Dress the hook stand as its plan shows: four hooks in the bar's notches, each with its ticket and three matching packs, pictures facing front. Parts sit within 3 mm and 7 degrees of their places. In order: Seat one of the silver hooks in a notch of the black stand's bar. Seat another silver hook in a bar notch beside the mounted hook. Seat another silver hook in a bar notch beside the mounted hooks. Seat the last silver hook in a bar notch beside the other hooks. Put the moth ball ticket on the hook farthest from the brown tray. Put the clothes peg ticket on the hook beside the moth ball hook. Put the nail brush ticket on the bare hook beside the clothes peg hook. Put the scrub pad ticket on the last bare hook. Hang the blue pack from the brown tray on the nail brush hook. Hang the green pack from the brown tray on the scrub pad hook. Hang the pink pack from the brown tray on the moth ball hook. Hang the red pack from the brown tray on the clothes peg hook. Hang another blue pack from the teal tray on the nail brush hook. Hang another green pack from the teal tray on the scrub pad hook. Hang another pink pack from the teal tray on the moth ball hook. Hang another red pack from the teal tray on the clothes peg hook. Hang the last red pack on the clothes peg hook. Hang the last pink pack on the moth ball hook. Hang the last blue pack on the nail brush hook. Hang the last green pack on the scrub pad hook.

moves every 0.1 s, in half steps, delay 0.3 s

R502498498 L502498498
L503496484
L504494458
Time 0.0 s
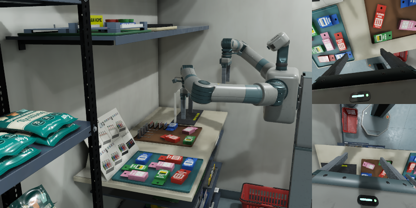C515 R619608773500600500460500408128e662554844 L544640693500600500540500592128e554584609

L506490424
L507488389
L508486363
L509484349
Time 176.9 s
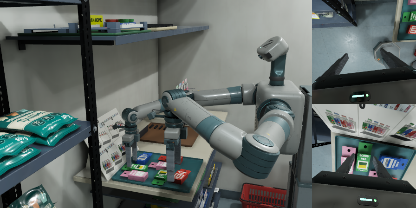C515 R464688629500600500530500595072e540610668 L514634505500600500523500597128e566590442

hold
R504498501500500500497
R504498501
R504498501500500500497
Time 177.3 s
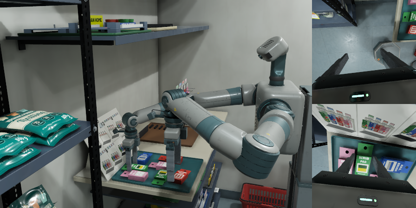C515 R464693629500600500530500595072e540613667 L514634505500600500523500597128e567590442

hold
R504498503500500502497
hold
R504498503500500500497
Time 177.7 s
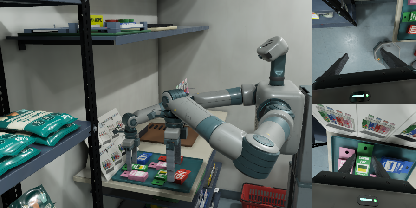C515 R464693629500600500530500595066e540613666 L514634505500600500523500597128e567590442

hold
R504498501500500500497
hold
R504498501500500500497
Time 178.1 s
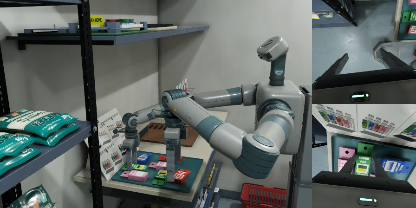C515 R464693629500600500530500595060e540613667 L514634505500600500523500597128e566590442

hold
hold
hold
R504472501
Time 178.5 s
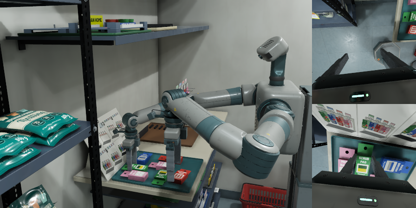C515 R464693629500600500530500595057e540613667 L514634505500600500523500597128e566590442

R507446505
R517424528
R532420555e511456581
R552430591e524458621
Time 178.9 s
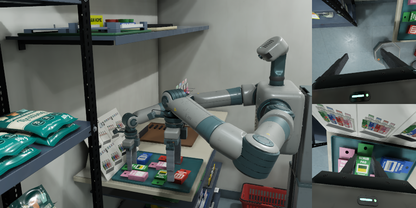C515 R464692629500600500530499595057e540612667 L514634505500600500523500597128e566590442

R565440616e540462644
R576454635499500504500e555470661
R579460643502500509500
R576466645506500522500
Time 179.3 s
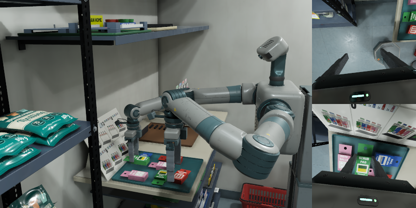C515 R468681636500600501530499595057e542606679 L514634505500600500523500597128e566590442

R572468646512500535500
R568470647517500550500
R567472649519500559500
R567470649520500565500
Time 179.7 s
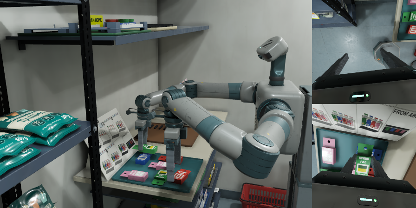C515 R479674658494600502530500595057e553601706 L514634505500600500523500597128e567590442

R567468649522500567500
R567468649522500567500
R568466647522500567500e682528604
R570464648522500567500e691530589
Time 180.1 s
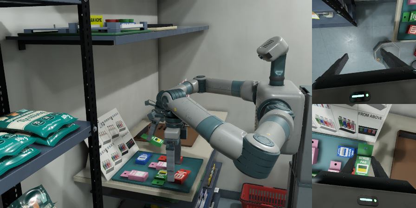C515 R489670682464593512531499595057e574600733 L514634505500600500523500597128e567590442

R571464648524500568500
R572462646523500570500
R570462644524500568500
R569464637522500565500
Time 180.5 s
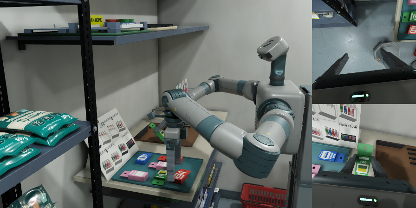C515 R501664709430567523531499595057e611605754 L514634505500600500523500597128e567590442

R569466629521500563500
R569468627519500559500
R575470630518500552500
R578472637516498544500
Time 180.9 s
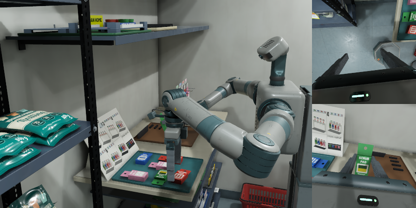C515 R511659729412538530532499595057e634609759 L514634505500600500523500597128e567590442

R581476640511498529500
R583480642507498516500
R584482644503500507500
R584486644
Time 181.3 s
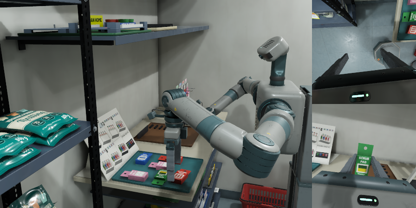C515 R522654750406507532532500595057e654608759 L514634505500600500523500597128e566590442

R584488644
R582488646
R584490646e543480488 Le496500501
R584492646
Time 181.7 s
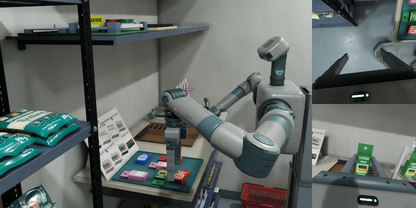C515 R537651776405500531531499595057e670599757 L514634505500600500523500597128e566590442

R584496644
R583500642498502500500
R578504633
R569508619
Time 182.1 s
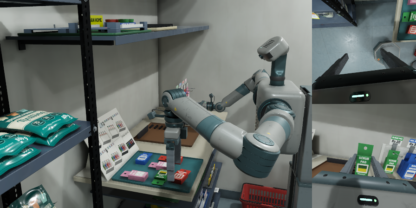C515 R548650797405500531531499595057e675596756 L514634505500600500523500597128e566590442

R557512596
R540510567
R523504537
hold
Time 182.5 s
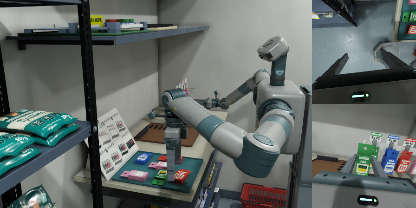C515 R561651819405500531531500595057e675596756 L514634505500600500523500597128e566590442

hold
hold
R502498498
hold
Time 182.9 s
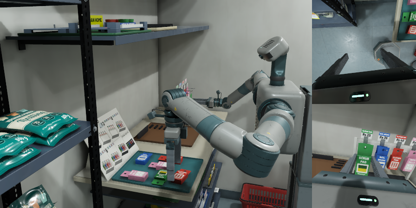C515 R566653828405500531531500595057e672598757 L514634505500600500523500597128e566590442

R487498504502500502500
R472500507503500505500
R459500511
R455500512
R455500514
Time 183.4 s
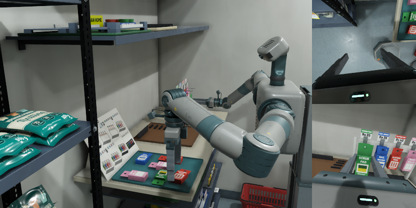C515 R566653828405500532532500595057e672598757 L514634505500600500523500597128e566590442

R455502514
R452502515
R453502513
R464502509
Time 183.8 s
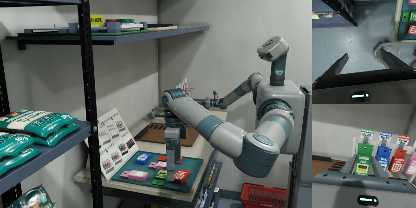C515 R558653830405498532532500595057e667602758 L514634505500600500523500597128e566590442

R478502506
R493500503
hold
hold
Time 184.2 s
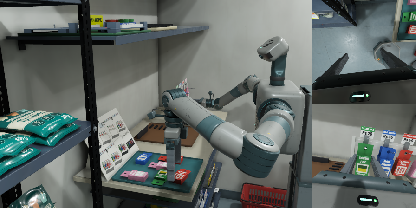C515 R550654833405498532532500595057e660607759 L514634505500600500523500597128e566590442

hold
hold
hold
hold
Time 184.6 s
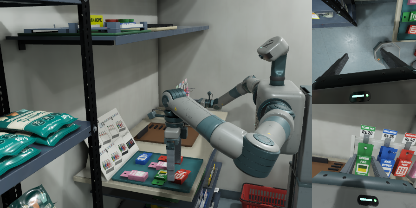C515 R550655833405498532532500595057e659607759 L514634505500600500523500597128e566590442

R501496494
hold
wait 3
R502498498500500500515
hold
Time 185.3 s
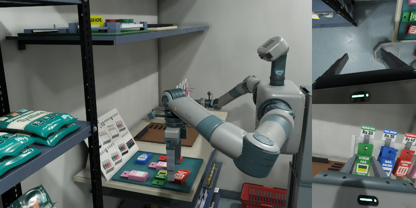C515 R550655833405498532532500595057e659607759 L514634505500600500523500597128e566590442

hold
hold
R501496496
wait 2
R502496498
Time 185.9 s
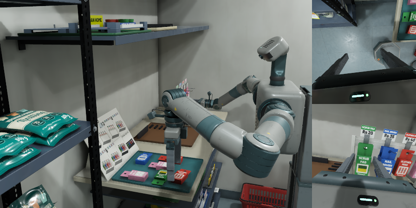C515 R550655833405498532532500595072e659607759 L514634505500600500523500597128e566590442

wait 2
R526498491
R551498479
R568498464
R563498445
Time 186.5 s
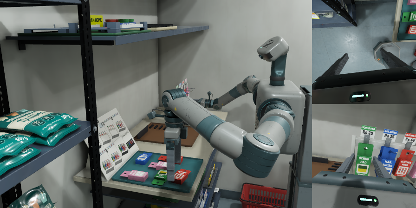C515 R550655833405498532532500595072e660607759 L514634505500600500523500597128e566590442

R535502413
R502506382
R471510356
R454510345
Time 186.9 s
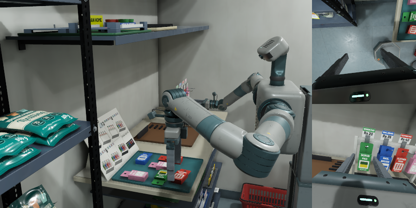C515 R560655825405498532532500595072e669600758 L514634505500600500523500597128e566590442

R445510341
R441510340
R437512339
R435514341499498496500
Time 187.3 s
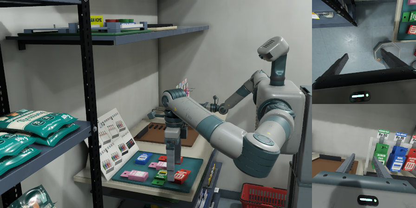C515 R554657802406498533533500594072e673597757 L514634505500600500523500597128e566590442

R434516343496498487500
R436518345492498476500
R440520354488498465500
R445522363486498459500
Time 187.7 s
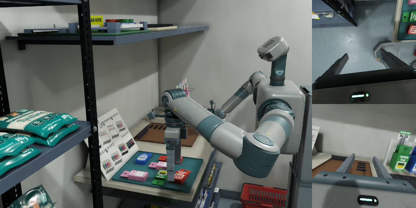C515 R543659777406500533533500594072e669600758 L514634505500600500523500597128e566590442

R449522370484498454500
R451524373483498452500e437518508 Le500500502
R453524375483498450500e417520509
R450526368482498448500e389520507
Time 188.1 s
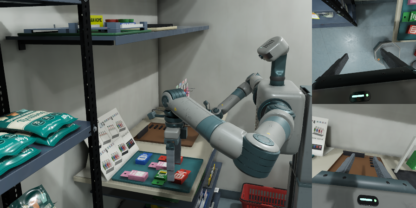C515 R533663755408522532533500594072e663603759 L514634505500600500523500597128e566590442

R448528358480498443500e355522501
R448530347479498439500e328516494
R449530342479498437500e304504481
R450528338477498437500e289500462
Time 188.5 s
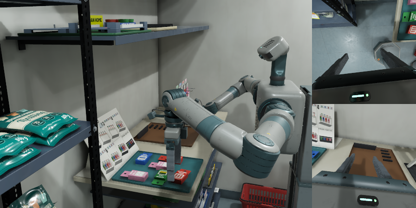C515 R526666737416545529533500594072e653606760 L514634505500600500523500597128e566590442

R450524338477498437500e283492442
R450522338478500435500e282486424
R450520338480500435500e291484409
R450518338479500437500e303486393
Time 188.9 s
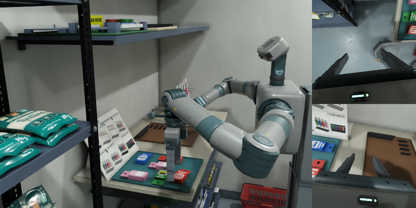C515 R516672709439577520532500595072e616608755 L514634505500600500523500597128e566590442

R450518338479500437500e314488377
R450516338479500441500
R447512339480500445500
R445512341484500456500
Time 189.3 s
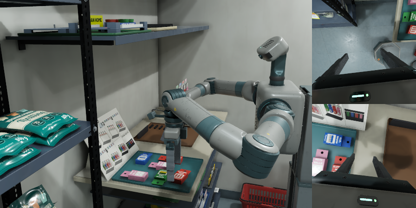C515 R508675687466593512532500595072e591606745 L514634505500600500523500597128e566590442

R441512342490500469500
R436512343493500484500
R434512345e412510351
R431510348
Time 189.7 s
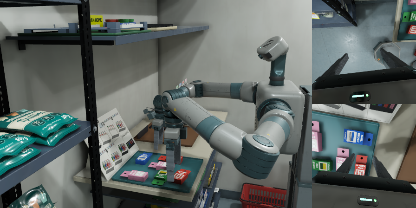C515 R497678658497600502532499595072e560606717 L514634505500600500523500597128e566590442

R431510350500500502500
R430510354
R433510359
R444508379
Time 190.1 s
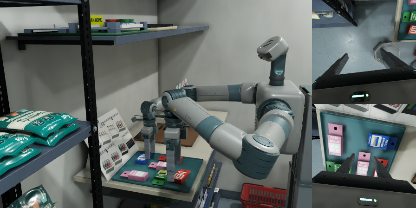C515 R487680636501600500532500595072e549608699 L514634505500600500523500597128e566590442

R455506404
R471504439
hold
hold
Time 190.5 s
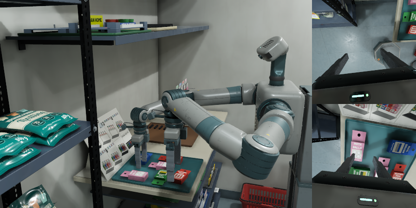C515 R476682611502600500532499595072e540609667 L514634505500600500523500597128e566590442

hold
R502498502
hold
hold
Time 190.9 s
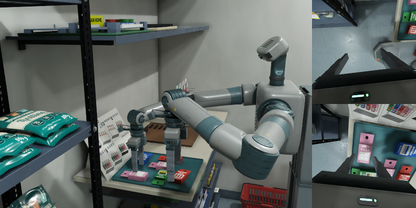C515 R474682607500600500532500595072e539610662 L514634505500600500523500597128e566590442

hold
R503498505
hold
hold
hold
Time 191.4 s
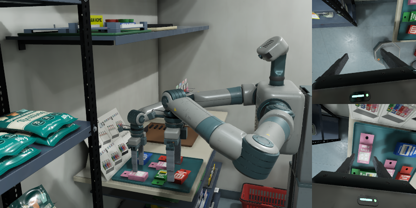C515 R474682607500600500532500595072e539610662 L514634505500600500523500597128e566590442

hold
R502520502
R502540502e499516484
R502554502500502500500e501524482
R500552502e503526482
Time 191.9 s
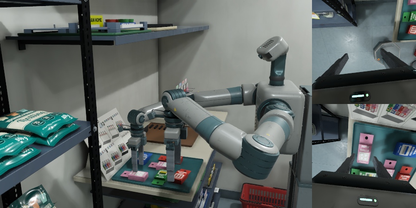C515 R474682608500600500532500595072e540610663 L514634505500600500523500597128e566590442

R502546502
R502540502
R504526501
R504512501
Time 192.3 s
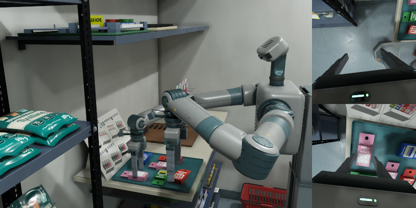C515 R473691608500600500533500594072e540614661 L514634505500600500523500597128e566590442

hold
R504500501500500500497
hold
R502498502500500500497
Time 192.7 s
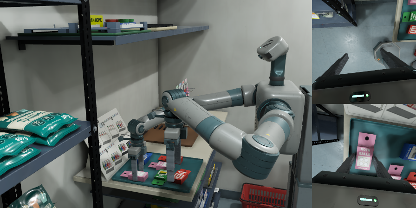C515 R474695608500600500533500594072e540616660 L514634505500600500523500597128e566590442

R502496502500500502497
R502496502500500502497
R504496501500500500497
R504498501500500500497
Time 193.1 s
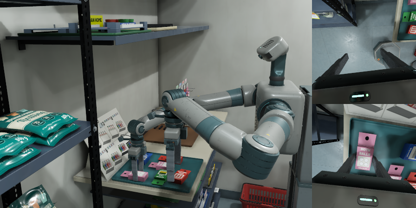C515 R474695608500600500533500594067e540616660 L514634505500600500523500597128e566590442

R504498501500500500497
R504498501500500500497
R504498503500500500497
R504498503500500500497
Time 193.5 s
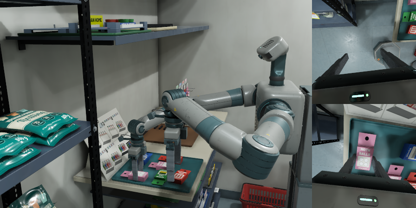C515 R474695608500600500533500594060e540616660 L514634505500600500523500597128e566590442

hold
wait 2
R502478500
R502456500
R502432500
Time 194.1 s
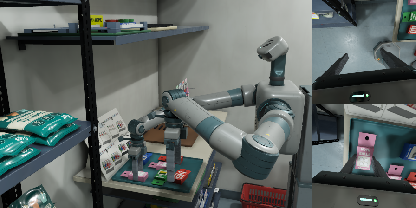C515 R474695608500600500533500594057e540616661 L514634505500600500523500597128e566590442

R504422503
R504426503
R504436503
R504456501
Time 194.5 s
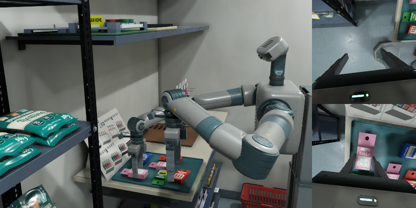C515 R473690608500600500533500594057e540613661 L514634505500600500523500597128e566590442

hold
hold
hold
hold
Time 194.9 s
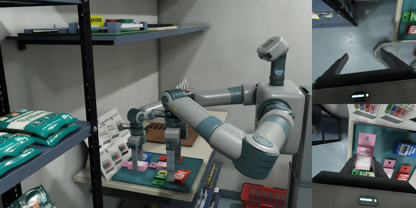C515 R474679608500600500533500594057e539608663 L514634505500600500523500597128e566590442

B499498500
B497491500
B495482500
B492472500
B489463500
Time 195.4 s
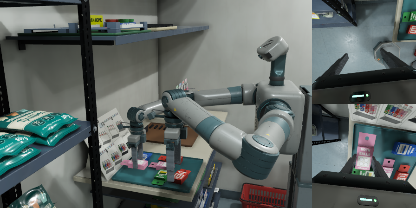C515 R474679608500600501533499594057e540608664 L514634505500600500523500597128e567590443

B486454500
B484447500
B483442500
B481437500
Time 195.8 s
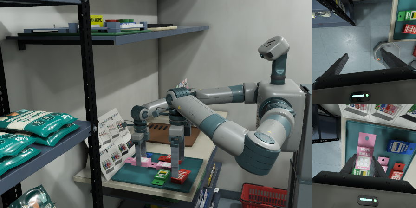C515 R480679620500600501533499594057e548608678 L521634517500600500523500597128e574590457

B480434500
B479432500
B480431500
B480431500
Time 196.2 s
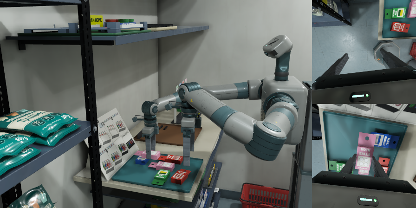C515 R492679639500600501533499594057e557608694 L532634536500600500523500597128e584590473

B480434500
B481438500
B483444500
B485450500
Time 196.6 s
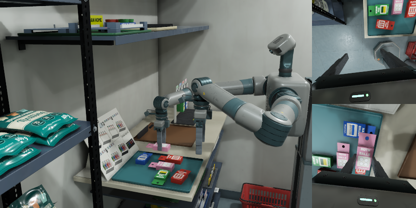C515 R507679665500600500533500594057e572608719 L547634561500600500523500597128e599590499

B487457500
B490465500
B493475500
B495485499
